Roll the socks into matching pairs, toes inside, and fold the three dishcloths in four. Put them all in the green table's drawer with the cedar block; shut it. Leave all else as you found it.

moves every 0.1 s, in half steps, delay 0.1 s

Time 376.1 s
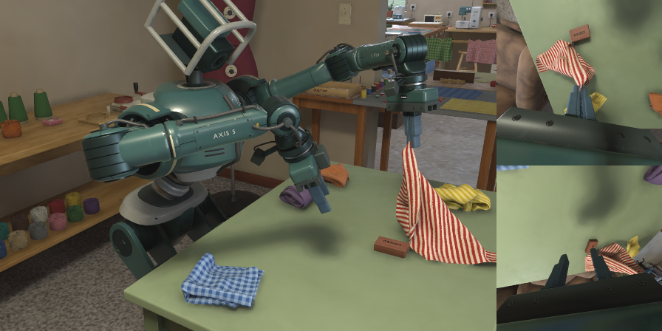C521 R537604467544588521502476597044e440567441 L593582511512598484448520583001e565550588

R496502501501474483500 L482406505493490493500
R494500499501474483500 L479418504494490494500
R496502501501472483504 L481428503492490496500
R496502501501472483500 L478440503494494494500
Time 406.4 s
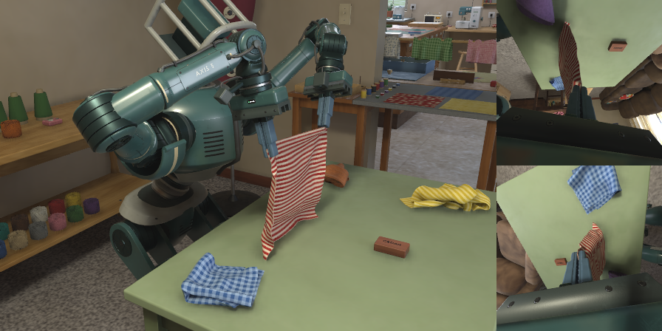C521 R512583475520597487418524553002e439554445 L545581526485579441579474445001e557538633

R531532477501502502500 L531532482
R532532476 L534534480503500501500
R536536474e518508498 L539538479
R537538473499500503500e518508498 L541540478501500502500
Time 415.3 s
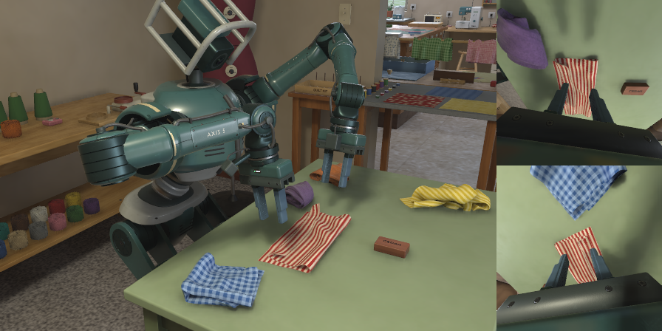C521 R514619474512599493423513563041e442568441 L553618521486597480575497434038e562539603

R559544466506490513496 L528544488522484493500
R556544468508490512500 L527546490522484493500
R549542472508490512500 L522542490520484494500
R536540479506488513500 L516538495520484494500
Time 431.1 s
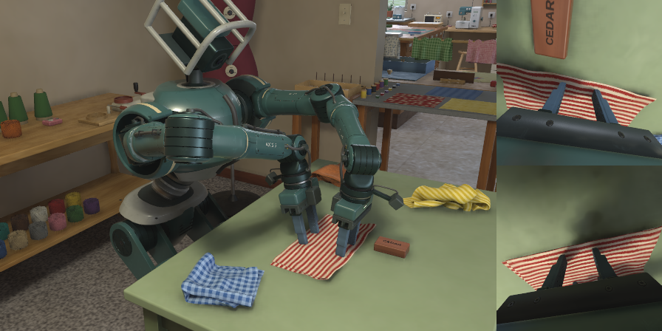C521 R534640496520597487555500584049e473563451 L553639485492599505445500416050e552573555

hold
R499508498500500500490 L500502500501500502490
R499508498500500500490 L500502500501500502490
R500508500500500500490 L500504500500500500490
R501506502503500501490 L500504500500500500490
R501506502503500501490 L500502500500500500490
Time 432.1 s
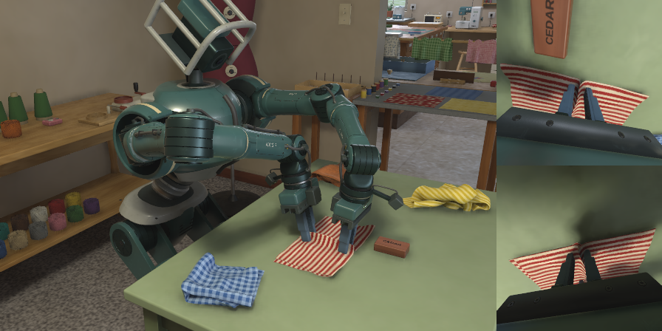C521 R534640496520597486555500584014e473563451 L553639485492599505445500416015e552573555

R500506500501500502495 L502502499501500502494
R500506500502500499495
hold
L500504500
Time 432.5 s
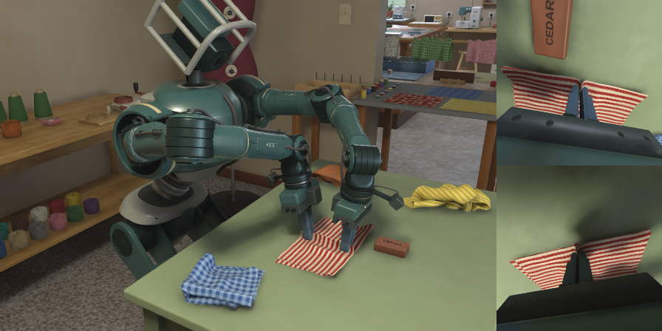C521 R534640497521597487555500584003e473563451 L553639485491599506445500416004e552573555

hold
L500502500500500500490
hold
hold
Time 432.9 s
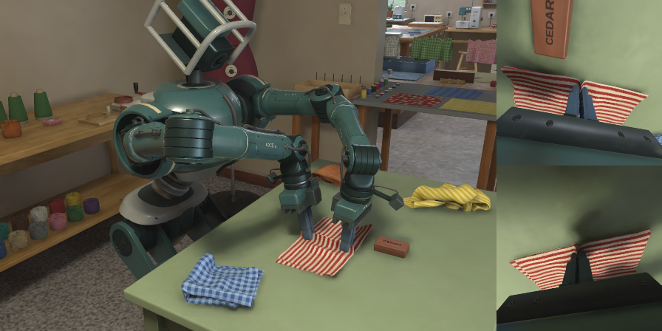C521 R534640497521597487555499584003e473563451 L553639485491599506445500416004e552573555

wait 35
R499504498 L500500500e496490498
R499494498e502486503 L500490500e496482498
R499480498e502472503 L500476500e499474498
R500462500e501462502 L500460500e500464500
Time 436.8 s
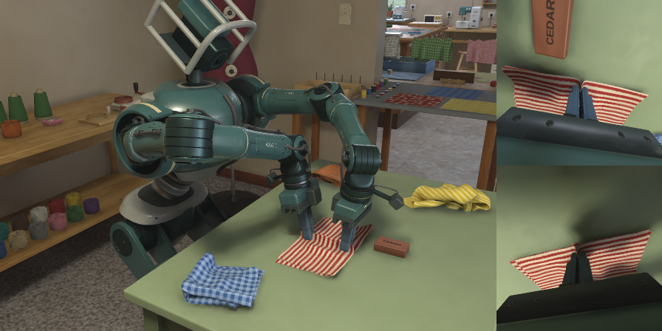C521 R534639496520597487555500584003e473560451 L553638485491599506445500416003e552570555

R500450500e498456501 L500452500e500456500
R500450500e498456501 L500452500e500454500
R500456500e500458500 L500456500e500458500
R498462501e502460499 L500460500e500460500
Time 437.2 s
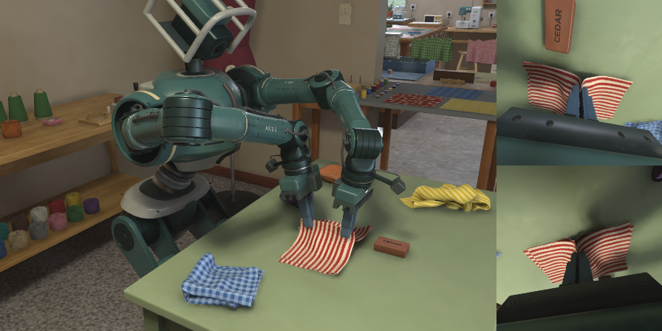C521 R534629496521597487555500584003e473551451 L553628485491599506445500416003e552560555

R500458500e500458500 L500456500e500458500
R500458500e500458500 L500458500e500458500
R500458500e500460500 L500460500e500460500
R500460500e500460500 L500462500e500460500
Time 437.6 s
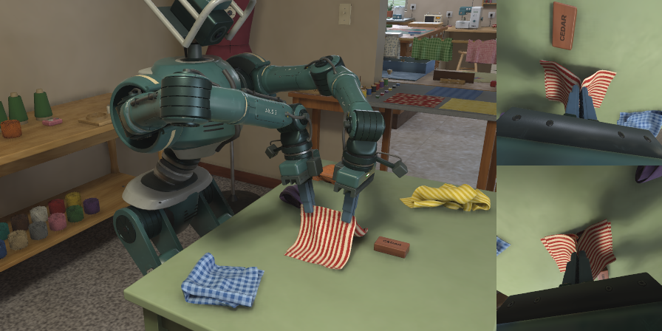C521 R534620496521597487555500584003e473542451 L553619485491599506445500416003e552551555

R500460500e500460500 L500460500e500460500
R500462500e503460501 L500460500e500460500
R500460500e503458501 L500458500e500458500
R500458500e500456500 L500458500e500456500
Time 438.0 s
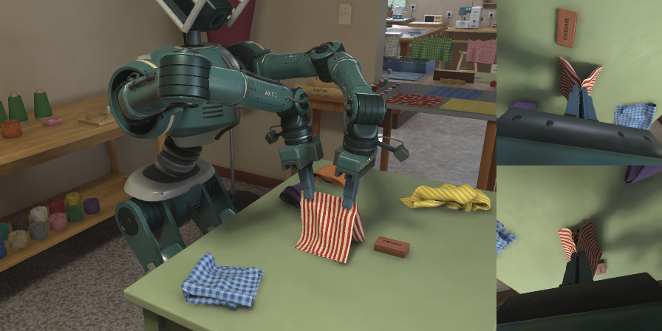C521 R534612496520597487555500584003e473534451 L553610485491599506445500416003e552543555

R500458500e500456500 L500458500e500458500
R500466500e503462501 L500466500e499462498
R500478500e504472499 L500480500e499474498
hold
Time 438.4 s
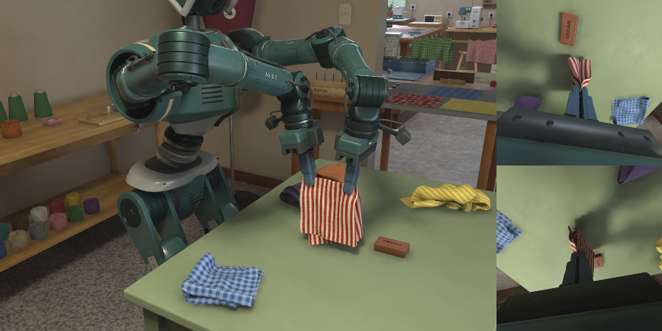C521 R534604496520597487555500584003e473526451 L553602485491599506445500416003e552535555

hold
hold
hold
hold
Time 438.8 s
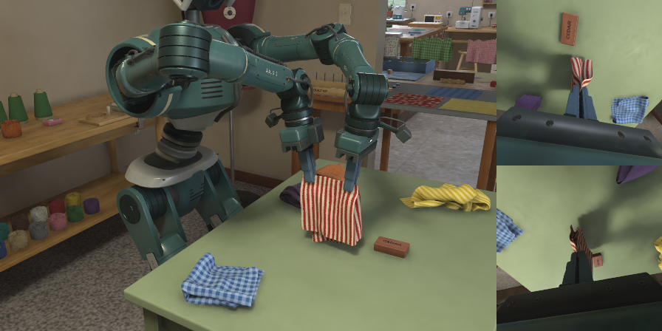C521 R534604496520597487555500584003e474526451 L553602485491599506445500416003e552535555

hold
hold
hold
hold
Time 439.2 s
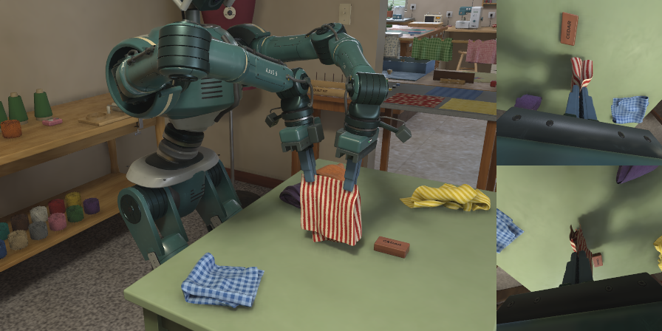C521 R534604496520597487555500584003e473526451 L553602485491599506445500416003e552535555

hold
hold
hold
R499502503498496497500 L502496503498494497500
R500504507494490492500 L503492508496490493500
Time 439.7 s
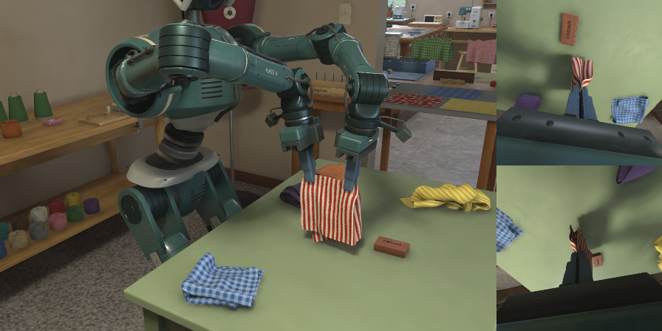C521 R534604496522597487554500584003e473526451 L553602485492600505446500416003e552534556

R500504507492486488500 L504490514493486490500
R499502506491482487500 L504490517495484489500
R499502503493482486500 L504488517494480487500
R498502501493480483500 L504486517494478487500
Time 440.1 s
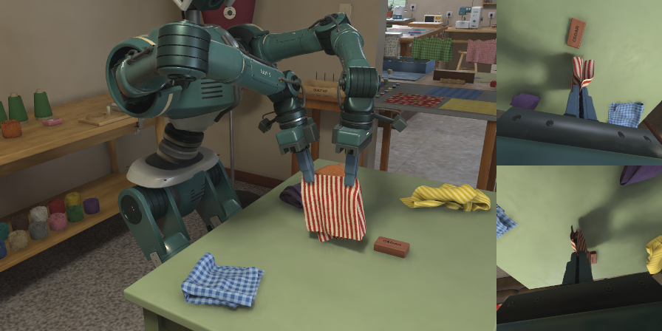C521 R534604498532593485543500590003e472526451 L554600488499600500457500410003e555528561

R500502500492478481500 L506486520495478484500
R501502502491476479500 L507486522495478484500
R504504502493476478500 L507484522495476482500
R507502503493476478500 L505482523495474482500
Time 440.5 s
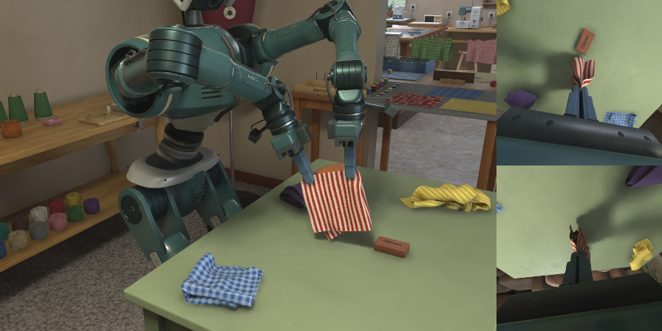C521 R534605498548587486527500596003e468528448 L555597492511599497472500404003e555520565

R508502502495476477500e477514487 L504484521497474481500
R508500502496476476500 L507484522498474482500
R509500503496474476500 L507484522498474482500
R511500502497476478500 L504484521500476481500
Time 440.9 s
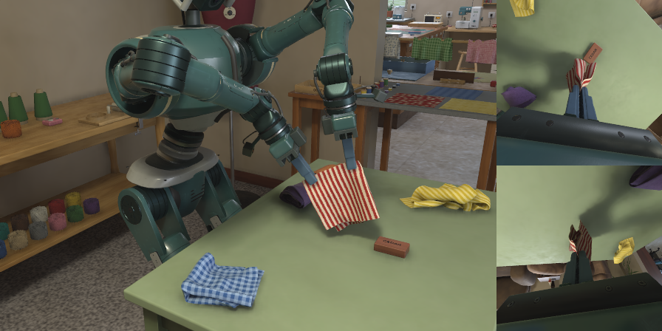C521 R536605499564577494510500600003e463532445 L557593497525597497491500400003e552512567

R512502504498476479500 L504486521500478481500
R512500504500478478500 L505486518501478483500
R514500503500480478500 L507486517502478484500
R512500504502480482500 L504486517503480486500
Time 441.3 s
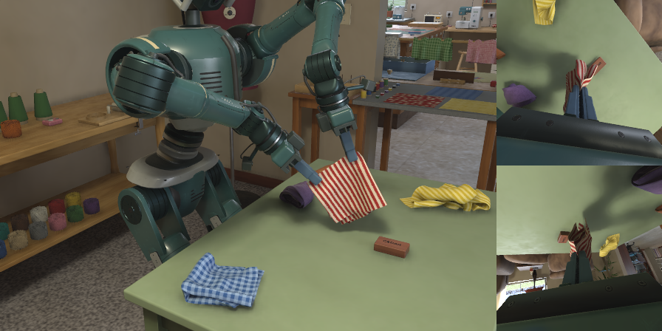C521 R539605500575566505493500600003e456539442 L558590501537593503507500400003e547507566

R512500504502482484500 L505488516501482487500
R512498504503486486500 L504490514501484487500e492494496
R511500505502488489500 L503492512502488489500e501502497
R507500503502490492500 L503494508503490493500e503506498
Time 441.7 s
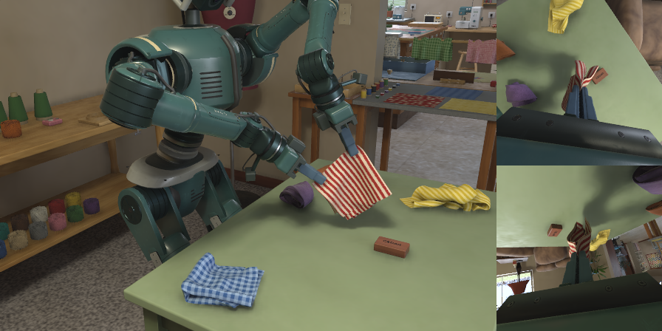C521 R541605501580558515482500598003e452543440 L558588504545589508518500402003e545505565

R504500502501494494500
hold
hold
hold
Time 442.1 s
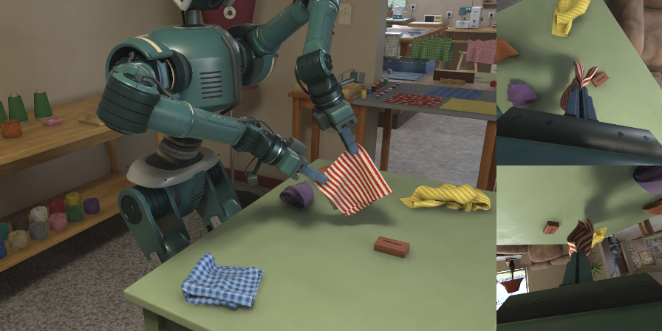C521 R542605501581556517479500598003e451544440 L559588504546588510520501402003e545506565

hold
hold
hold
hold
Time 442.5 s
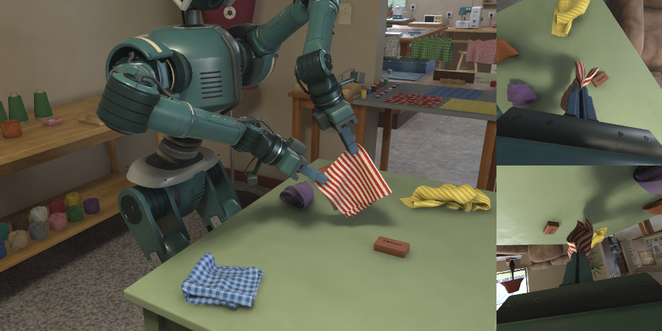C521 R542605501581556517479500598003e451544440 L559588504546588510520501402003e545506565

hold
hold
hold
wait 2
R500500500500500500540
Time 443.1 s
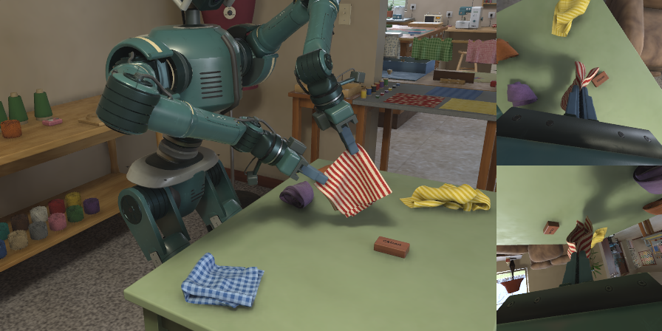C521 R542605501581556517479500598003e451544440 L559588504546588510520501402003e545506565

R500500500500500500540
R500500500500500500540
R500500500500500500539
hold
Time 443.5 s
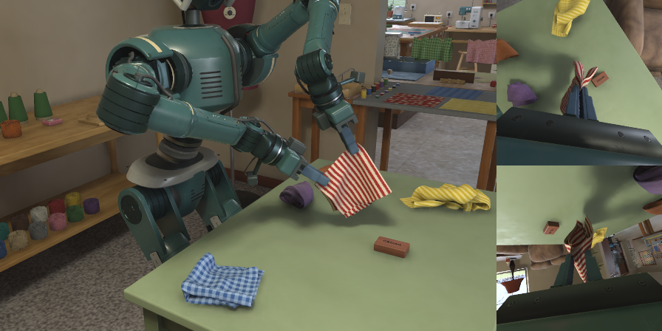C521 R542605501581556517479500598030e451544440 L559588504546588510520501402003e545506565

hold
hold
hold
R503502501
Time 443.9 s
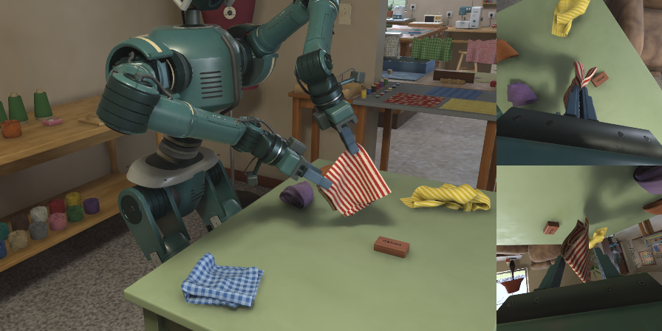C521 R542605501581556517479500598056e451544440 L559588504546588510520501402003e545506565

R511506502
R519512504e525502505
R522516505
R521514506
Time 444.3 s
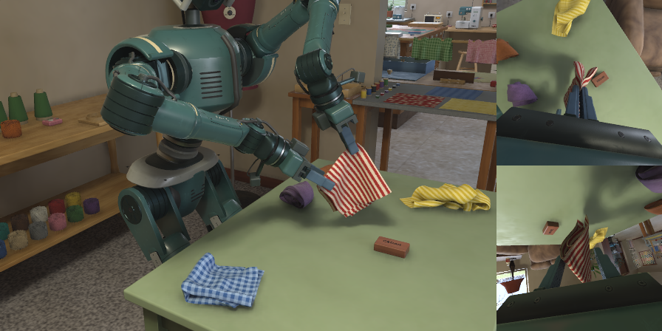C521 R545607502581556517479500598056e455545441 L559588504546588510520501402003e545506565

R517510503
R510506501
hold
R501500502
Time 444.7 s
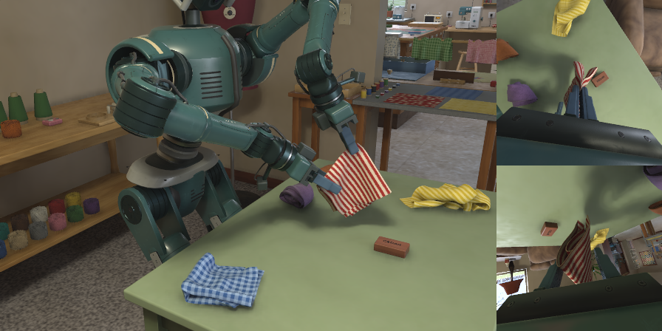C521 R548609502581556517479500598056e457546441 L559588504546588510520501402003e545506565

hold
hold
hold
hold
R491494494500500500497
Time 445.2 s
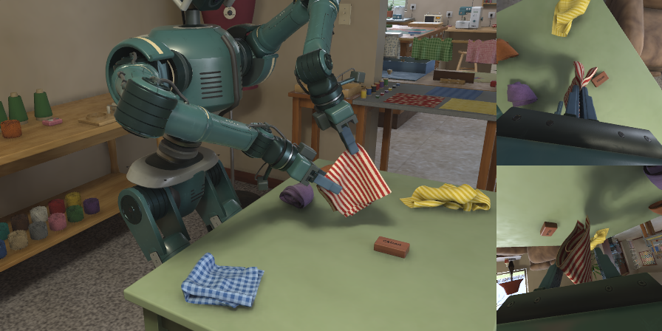C521 R548609502581556517479500598056e458546441 L559588504546588510520501402003e545506565

R484488487
R478484481500500500497 L498500501499500498500
R476484478500500500493
R479484483
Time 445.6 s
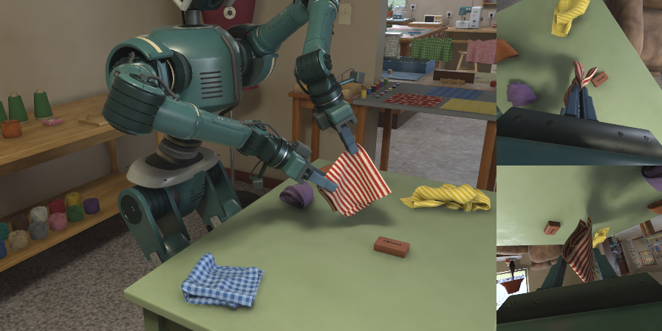C521 R543606499581556517479500598046e451544440 L558588504546588509520500402003e545506565

R485488488
R492494496
hold
hold
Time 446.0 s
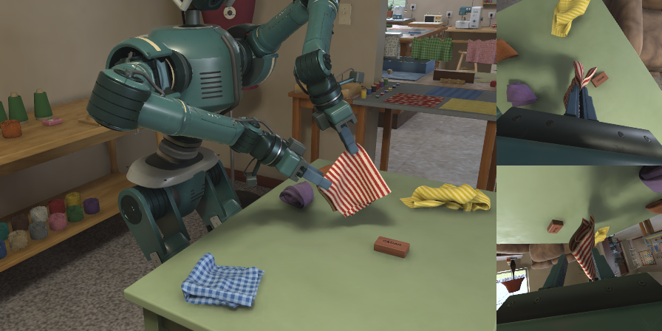C521 R541604497581556517479500598046e447543439 L558588504546588509520500402003e545506565

R500500500500500500460
R500500500500500500460
R500500500500500500460
R500500500500500500467
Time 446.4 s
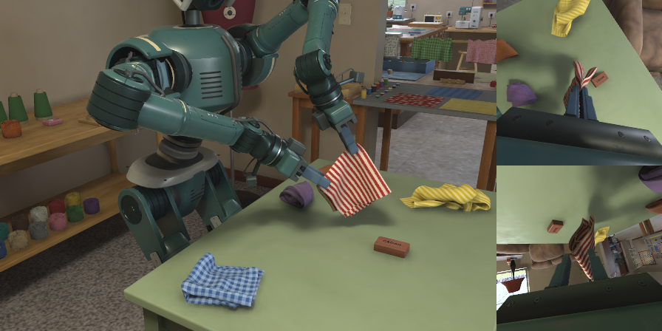C521 R541604497581556517479500598023e447543439 L558588504546588509520500402003e545506565

hold
hold
hold
hold
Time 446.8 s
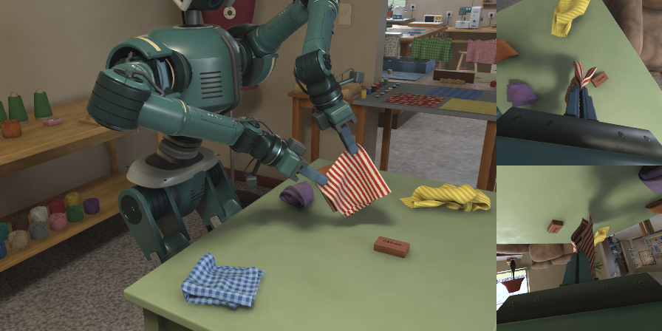C521 R541604497581556517479500598002e447543439 L558588504546588509520500402003e545506565

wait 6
R505504504
R512508507
R517512511
R516512513
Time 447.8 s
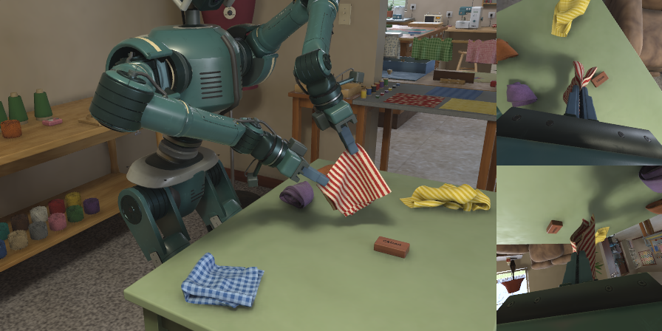C521 R543605498581556517479500598002e450544440 L558588504546588510520500402003e545506565

R512508511e522506505
R509506506e518502505
R505504504e511496502
Re507500503
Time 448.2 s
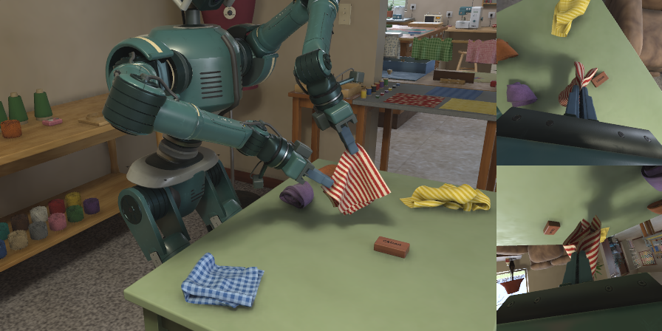C521 R545607500581556517479500598002e454545441 L558588504546588509520500402003e545505565

hold
hold
hold
hold
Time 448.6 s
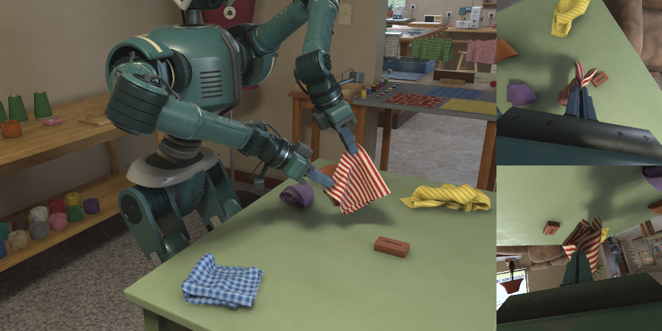C521 R545607500581556517479500598002e454545441 L558588504546588510520500402003e545505565

hold
hold
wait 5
R493500486498500504500 L498504487499498506500
R487502470498500508500 L495508474498498508500
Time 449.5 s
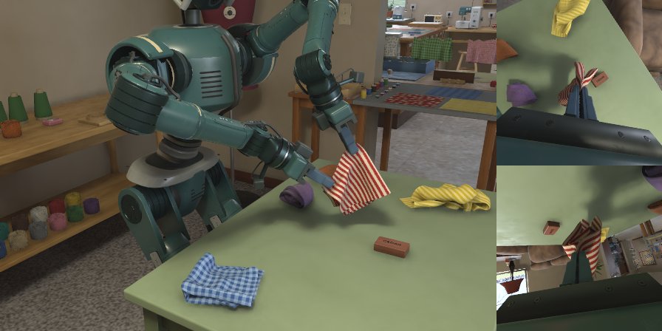C521 R545607500581556517479500598002e454544440 L558588504546588509520500402003e545506564

R481502457499500510500 L492512462498500511500
R477502451499500510500 L490514456498500511500e506540477
R476502449497500509500e458474499 L492514452497500509500e510548475
R476502446497500509500e456482498 L492516452497500509500e504548473
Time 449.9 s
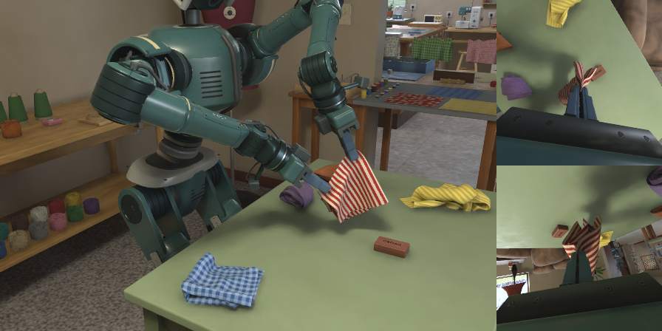C521 R541608491577562516479500598002e446538440 L557590496539592509521500402003e547514560

R479502449498500511500e461484499 L492516455497500509500
R479504457498500511500e469480501 L492518459497500509500
R483504468498500511500e482478502 L495518470497500509500
R490504481498500508500 L495518482497500509500
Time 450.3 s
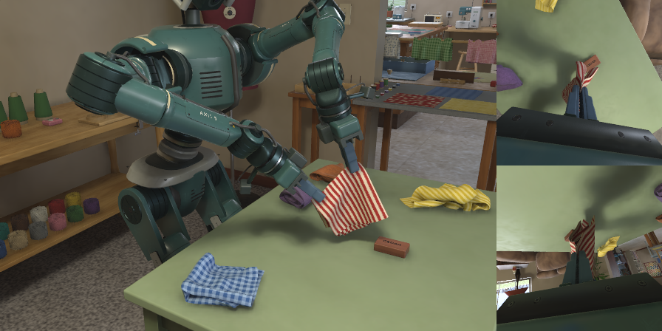C521 R536609481572568515479500598002e439534440 L555594487532594507521500402003e546522555

R493506497496500505500 L496516498497500507500
R494510513494500502500e502516496 L496516515495500503500
R494514528494500502500e506534494 L493518533493500500500
R493518536494500502500 L492520546493500500500
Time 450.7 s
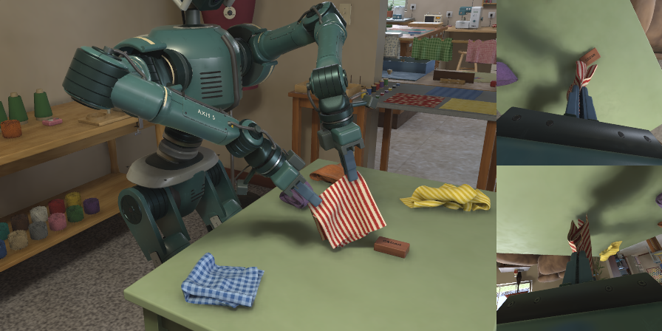C521 R535610481569571513479502598002e440537439 L554598488529596504520498402003e549521557

R489522541493500500500 L488522551494500502500
R486522540491500501500 L485522550494498502500
R484524537489500502500 L483528547491498501500
R482526534489500502500 L481532544489500502500
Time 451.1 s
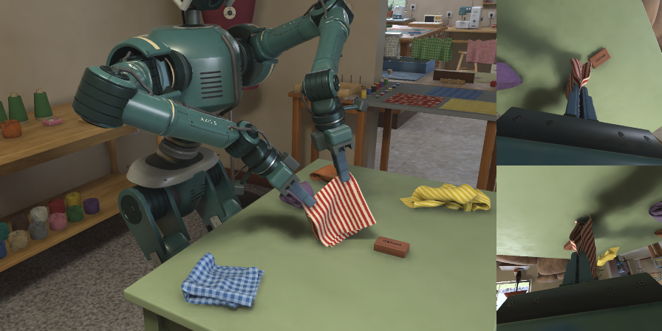C521 R532614489569572509479508598002e444543439 L552602498528596499521492402003e554517565

R480530532487502502500 L481538544488500503500
R479530530487502502500 L480542542487500502500
R479528526487500502500 L479542538487500502500
R480528520486498504500 L479538530488500503500
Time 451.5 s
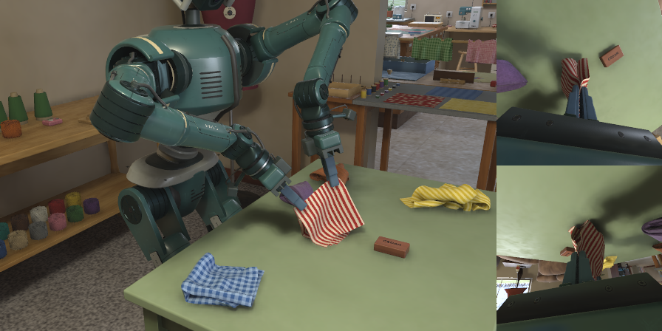C521 R528620496568573502480516597002e451549440 L548611507527596489520484403003e557516570

R482528517486490507500 L479534526488494508500
R484526513488484510500 L481532522489486512500
R487524509487480513500e511498502 L482530519490482514500e523522516
R488524508488478515500e514496503 L482528517490482514500e532536522
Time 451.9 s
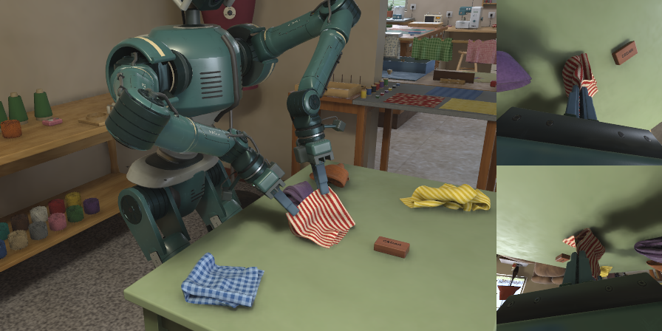C521 R525626499564577500471524593002e455551441 L543618512522596483527477407003e560519573

R488524508488476515500e517490503 L484526515487482513500e540550531
R488522508487476513500e517494503 L484524515487484513500e539554534
R488520508487476513500e514500503 L484522513488484515500e534554533
R488520508487478513500e517498503 L483524511490482514500e533562536
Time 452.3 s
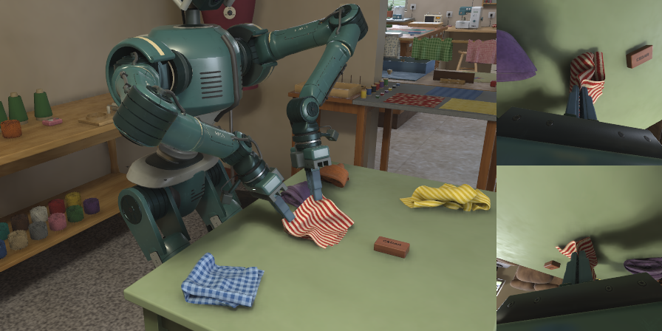C521 R522630501555583503453528584002e458550442 L540623515515596477541472413003e568529579

R488518508487478513500e516498506 L482524509490482514500e540606553
R486516507489480512500 L483522511489484512500
R482514509490490507500e511514505 L486522512487496509500
R479512512488500501500e511528505 L482524509488508503500e513586549
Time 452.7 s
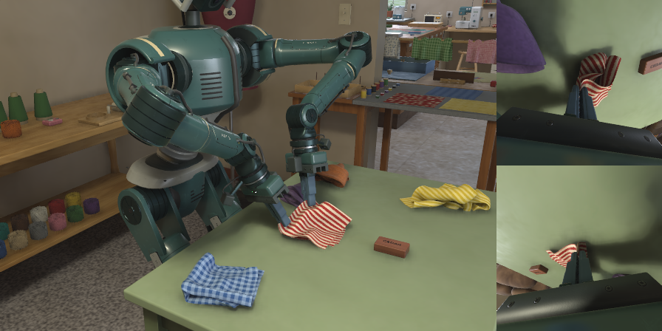C521 R519634503547588503439530573002e461551442 L536628518508595470553471421003e575548589

R476512514489506498500 L481526510488514501500e506592549
R477512515488508496500 L483526511487514499500e502576547
R479508512489508495500 L486516507484514498500e499550539
R483504507491506497500 L488510503487514499500e497544535
